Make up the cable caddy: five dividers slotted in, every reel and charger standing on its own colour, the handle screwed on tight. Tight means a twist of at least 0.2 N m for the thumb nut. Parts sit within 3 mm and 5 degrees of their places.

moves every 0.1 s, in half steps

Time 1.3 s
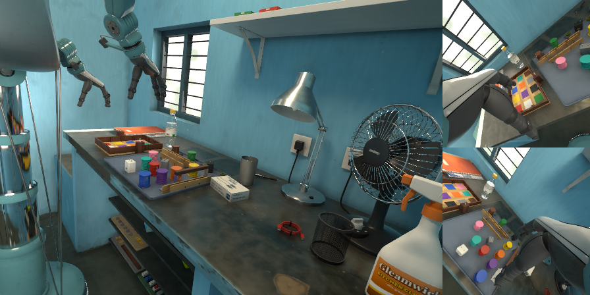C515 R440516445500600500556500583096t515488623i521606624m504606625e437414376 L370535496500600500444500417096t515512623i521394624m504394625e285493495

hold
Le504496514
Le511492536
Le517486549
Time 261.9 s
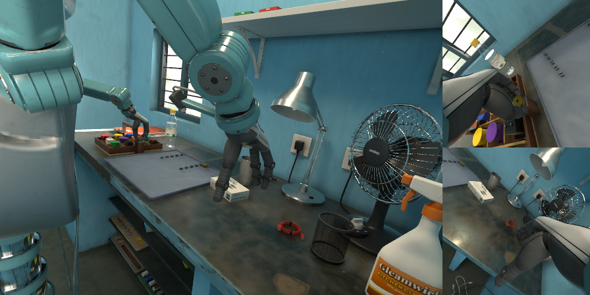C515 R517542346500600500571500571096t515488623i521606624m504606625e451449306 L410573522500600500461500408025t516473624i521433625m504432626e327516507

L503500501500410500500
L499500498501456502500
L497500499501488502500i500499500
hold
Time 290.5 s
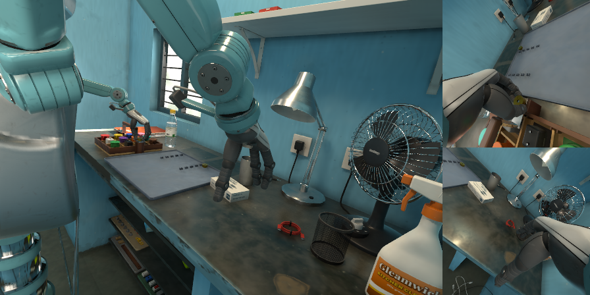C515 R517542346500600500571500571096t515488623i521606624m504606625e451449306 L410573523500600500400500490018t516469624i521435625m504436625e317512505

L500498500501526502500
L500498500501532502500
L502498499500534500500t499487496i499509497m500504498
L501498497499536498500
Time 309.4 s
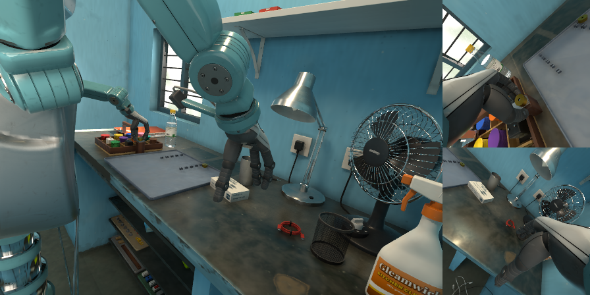C515 R517542346500600500571500571096t515488623i521606624m504606625e451449306 L409572524500600500438500421034t515478624i521429625m505429625e321517505

L506448498
L502450499
L500464500
L500484500
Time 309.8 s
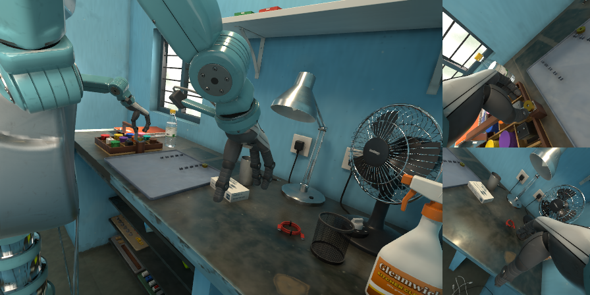C515 R517542346500600500571500571096t515488623i521606624m504606625e451449306 L410562524500600500438500422034t515478624i521429625m505429625e321514506

L500496500
hold
hold
B500500496
B501500487
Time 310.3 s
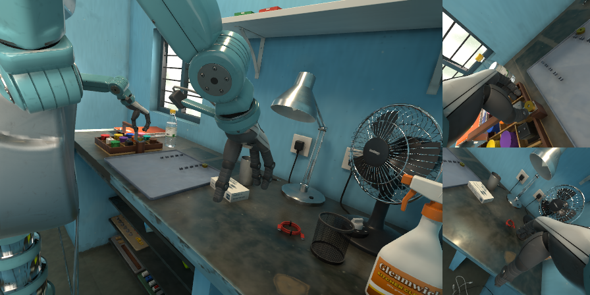C515 R517542345500600500571500570096t515488623i521606624m504606625e451449306 L410562524500600500437500422034t515478624i521429625m505429625e321514506

B502500474
B503501462
B503501451
B504501441
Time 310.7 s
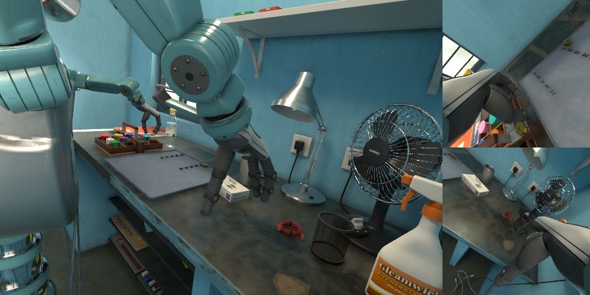C515 R513542331500600500578500562096t515488623i521606624m504606625e443449299 L426562520500600500429500430034t515478624i521429625m505429625e336514512

B505500433
B505500429
B505501426
B505501426
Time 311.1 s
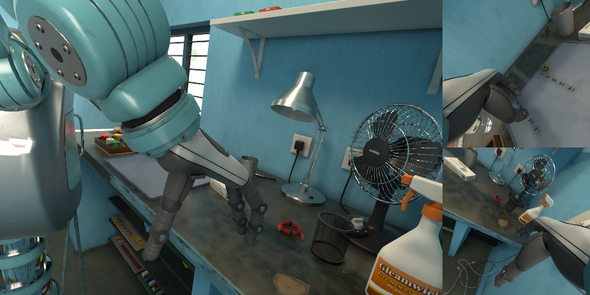C515 R501542304500600500590500544096t515488623i521606624m504606625e425449288 L457562507500600500416500446034t515478624i521429625m505429625e366514519

B505501427
B505501431
B504501438
B504500447
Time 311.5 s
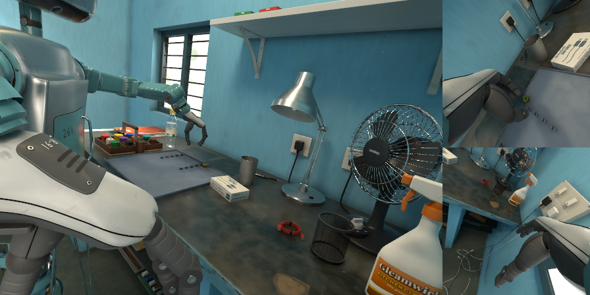C515 R483542281500600500597500524096t515488623i521606624m504606625e406449281 L483562489500600500406500465034t515478624i521429625m505429625e397514519

B503500457
B502500468
B501501480
hold
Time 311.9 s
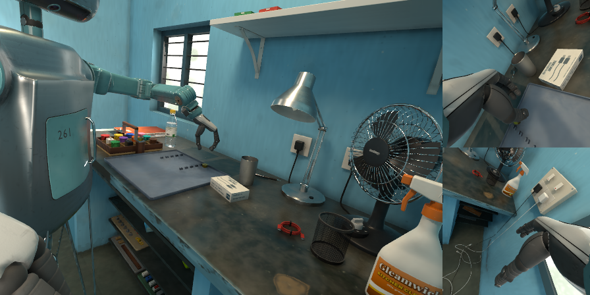C515 R472542271500600500599500514096t515488623i521606624m504606625e396449279 L494562478500600500403500475034t515478624i521429625m505429625e412514517

hold
hold
hold
hold
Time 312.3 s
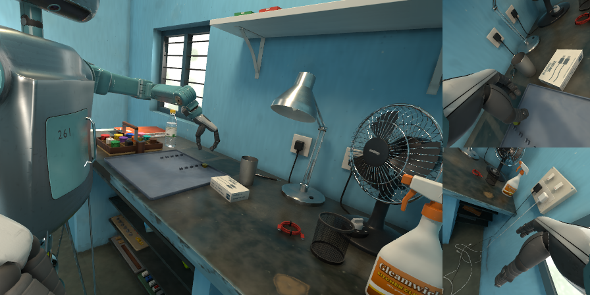C515 R472542271500600500599500514096t515488623i521606624m504606625e396449279 L494562478500600500403500475034t515478624i521429625m505429625e412514517

hold
L501500517500514500500t500498500i500501500m500501500
L500500535500528500500t500495499i500504499m500502499
L500500539500534500500t500499500i500501500m500501500
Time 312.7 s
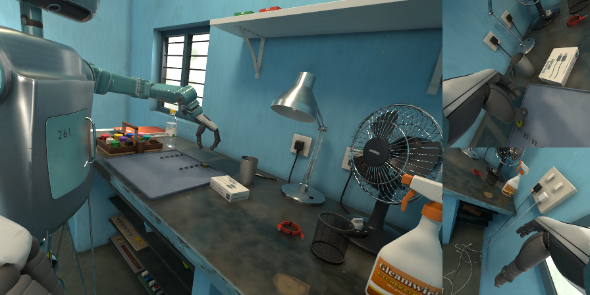C515 R472542271500600500599500514096t515488623i521606624m504606625e396449279 L494562483500600500401500488029t516475624i521431625m505430625e409513518

L500500535500536500500t500495499i500504499m500502499
L500500530500538500500t501489498i500508499m500504499
L499502529500538500500t500499500i500501500m500501500
L500502526500536500500t499505502i500496501m499498501
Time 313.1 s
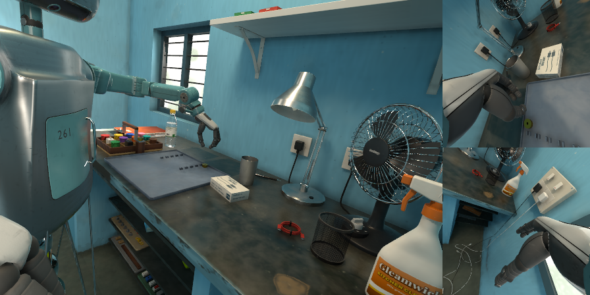C515 R472542271500600500599500514096t515488623i521606624m504606625e396449279 L494562489500600500401500516022t516470623i521435625m505433625e403512520

L500502524500536500500i500494501
L500504524500538500500
L501506523500538500500m500499500
L501508522500536500500
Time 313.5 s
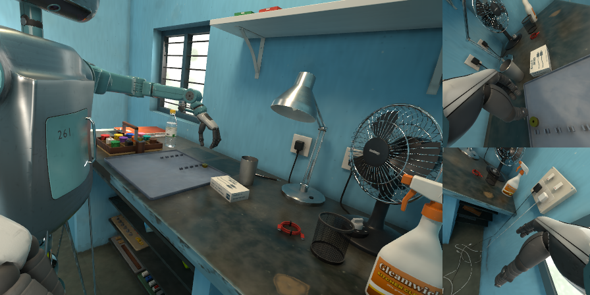C515 R472542271500600500599500514096t515488623i521606624m504606625e396449279 L494563494500600500409500542031t515476625i521430625m504430625e403513520

L501510522500536500500
L500512520500538500500
L502514519500538500500
L501516517500538500500
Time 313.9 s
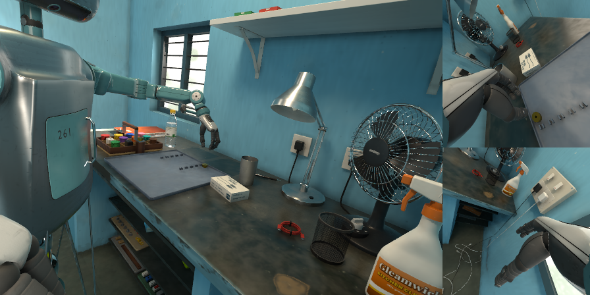C515 R472542271500600500599500514096t515488623i521606624m504606625e396449279 L494565498500600500424500565031t515476625i521430625m504430625e406514519

L500518515500536500500
L499520513502536499500
L500522511502538499500e534508487
L500524509500538500500e533506486
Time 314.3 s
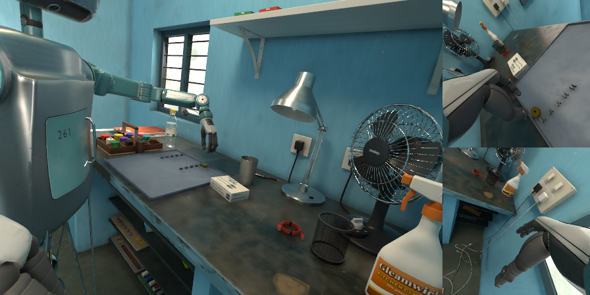C515 R472542271500600500599500514096t515488623i521606624m504606625e396449279 L494570501500600500444500583031t515476625i521430625m504430625e412517517

L501526506500536500500
L501532506500536500500
L500536504501536502500
L501542502503528501500
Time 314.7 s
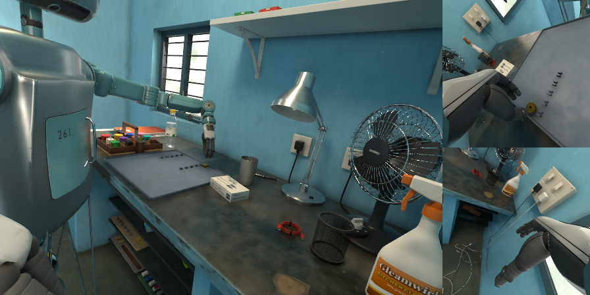C515 R472542271500600500599500514096t515488623i521606624m504606625e396449279 L494577502500600499467501595031t515476625i521430625m504430625e421520513

L500542500502518499500
L498528501500510500500
hold
hold
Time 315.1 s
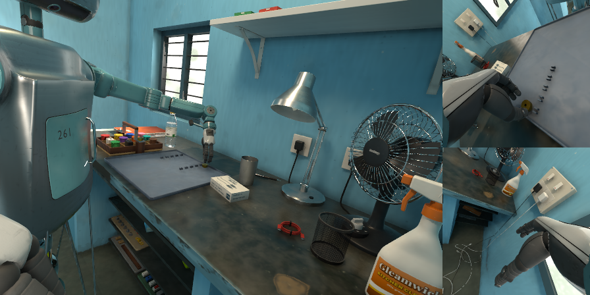C515 R472542271500600500599500514096t515488623i521606624m504606625e396449279 L494581502500600500474500596031t515476625i521430625m504430625e424523510

L500500500
L500502500
L500510500502498499500
L502520499
L500524500
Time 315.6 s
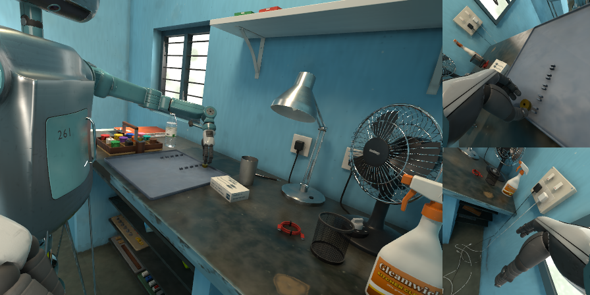C515 R472542271500600500599500514096t515488623i521606624m504606625e396449279 L494584502500600500473500596031t515476625i521430625m504430625e424523510

L499524498
L499518498
L502514499
hold
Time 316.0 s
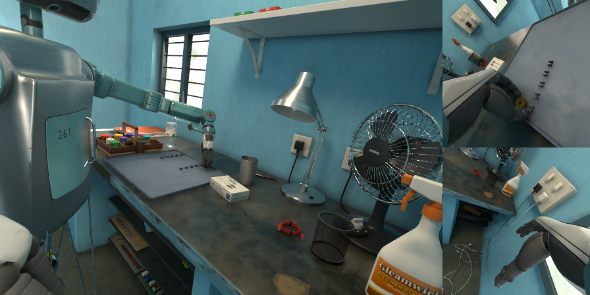C515 R472542271500600500599500514096t515488623i521606624m504606625e396449279 L494588502500600500473500596031t515476625i521430625m504430625e424525509

L500502500
Lt501500499
hold
Lt501495499i500503500m500503500
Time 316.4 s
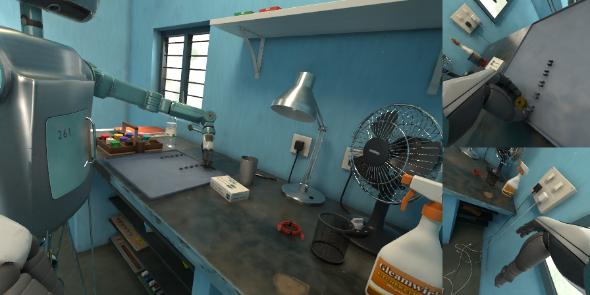C515 R472542271500600500599500514096t515488623i521606624m504606625e396449279 L494588502500600500473500596031t515476624i521430625m504430625e424525509

L500502500t500495500i500505500m500505500
L500504500i500505500m500505500
Lt501496500i500505500m500505500
Lt501499500i500505500m500505500
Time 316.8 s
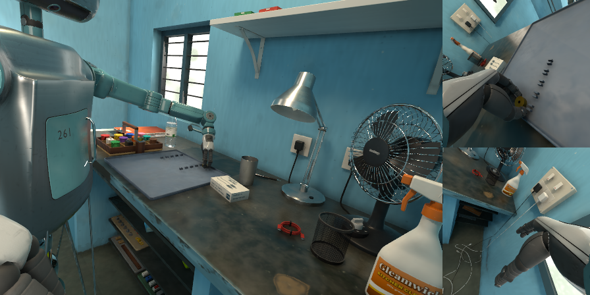C515 R472542271500600500599500514096t515488623i521606624m504606625e396449279 L494588502500600500473500596022t514473624i521436626m504436625e425525509

Lt501501500i500501500m500505500
Lm500505500
L500502500i500499500m500505500
Lt502493499i500505499m500501499
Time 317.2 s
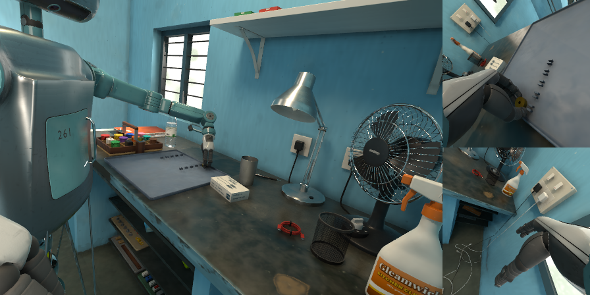C515 R472542271500600500599500514096t515488623i521606624m504606625e396449279 L494588501500600500473500596021t514474624i521436626m504441626e425526509

Lt502487497i500509497m500502498
L498496501t502489498i500507498m500501499
L500476500t502489498m501502499
L500450500t502489497i499507498
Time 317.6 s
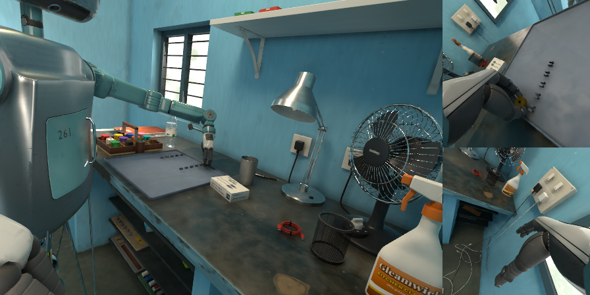C515 R472542271500600500599500514096t515488623i521606624m504606625e396449279 L494585502500600501473500596018t514472624i522437625m504440625e424525509

L499426498m500503499
L500412500e491460515
L500404500e494458511
L500404500e499460507
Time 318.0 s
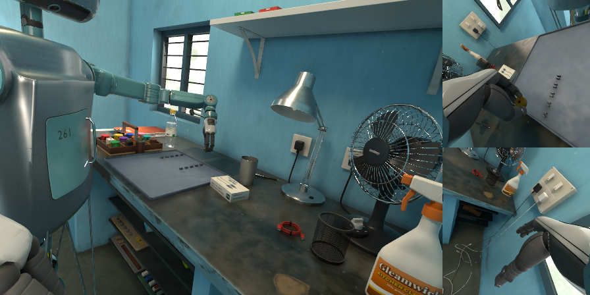C515 R472542271500600500599500514096t515488623i521606624m504606625e396449279 L494566501500600501473500596018t514472624i521437625m504440625e422517512

L500406500
L500412500
L500428500
L500448500
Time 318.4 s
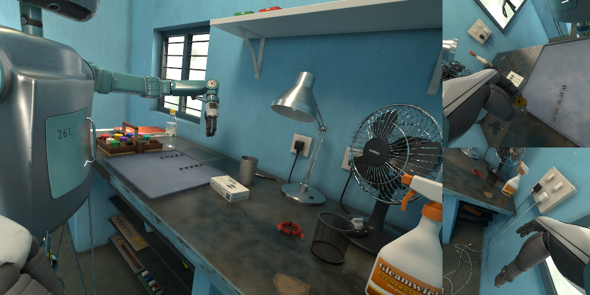C515 R472542271500600500599500514096t515488623i521606624m504606625e396448279 L494550501500600500473500596018t514472624i521437625m504440625e422511513

L500472500
hold
hold
hold
B500501503
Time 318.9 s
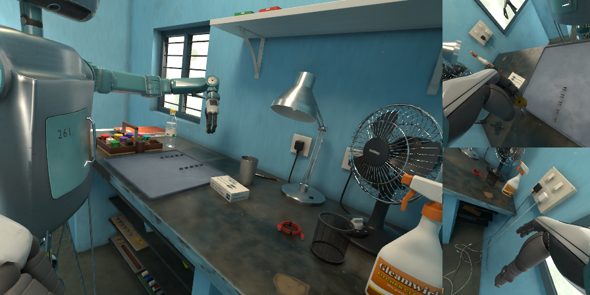C515 R472542271500600500599500514096t515488623i521606624m504606625e396448279 L494547502500600500473500596018t514472624i521437625m504440625e423510513

B498502511
L501500502 B496505522
B494508533
B492510543
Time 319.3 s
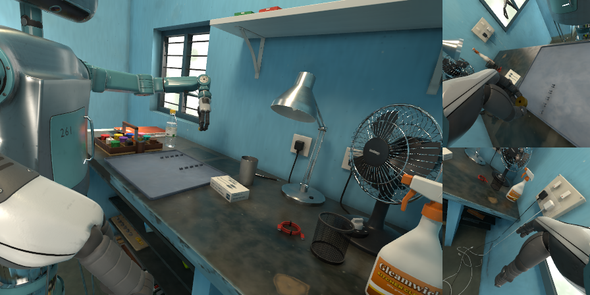C515 R479542281500600500598500522096t515488623i521606624m504606625e401448282 L482547512500600501465500594018t514472624i521437625m504441625e413509517

B490511552
B488513560
B487515567
B486516572
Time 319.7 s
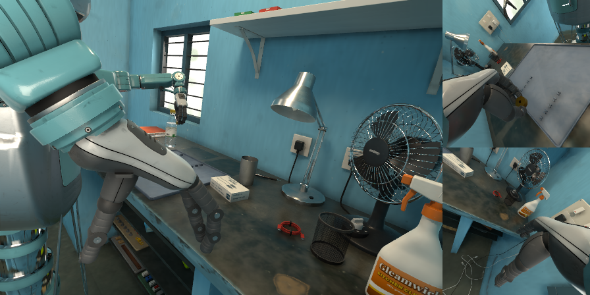C515 R490542307500600500592500540096t515488623i521606624m504606625e413448292 L450547535500600501448500585017t514472624i521437625m504441625e383509525

B486516575
B486517577
B485517577
B485516574
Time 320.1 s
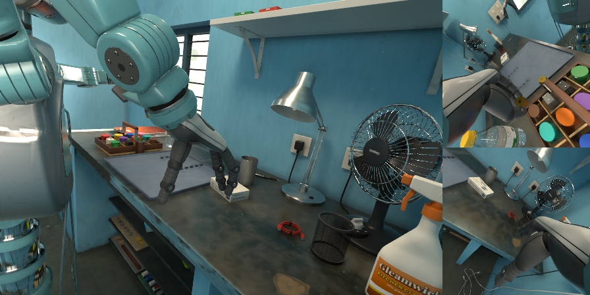C515 R498542341500600500580500560096t515488623i521606624m504606625e426448309 L405547553500600500429500571017t514472624i521437625m504441625e342510528

B487515570
L501498497t500490498i500508498 B488514565
B489513559
B491511550
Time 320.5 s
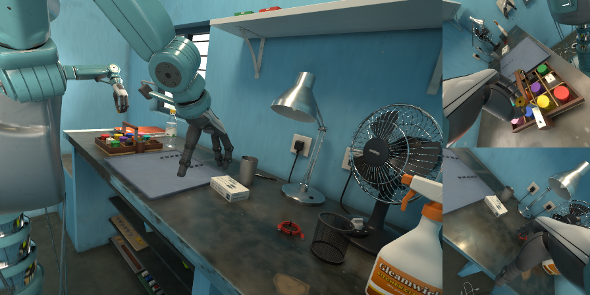C515 R498542370500600500567500575096t515488623i521606624m504606625e434448325 L366547560500600500417500556018t513472624i521438626m504441625e307510523

B493509541
B494507530
B496505519
B499502508
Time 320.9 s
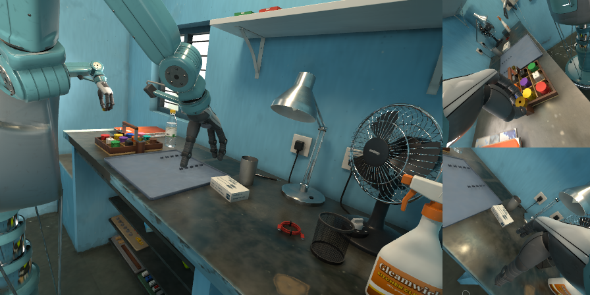C515 R496542382500600500560500580096t515488623i521606624m504606625e436448333 L349547560500600500413500549018t513472624i522438626m504441625e291510518

hold
hold
hold
hold
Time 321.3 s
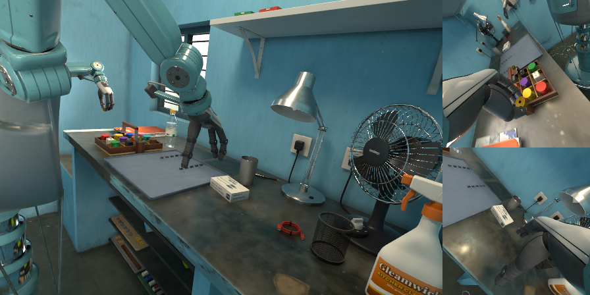C515 R496542381500600500560500580096t515488623i521606624m504606625e436448333 L349547560500600500413500549018t513472624i522438626m504441625e291510518

hold
hold
Lt502490498
hold
hold
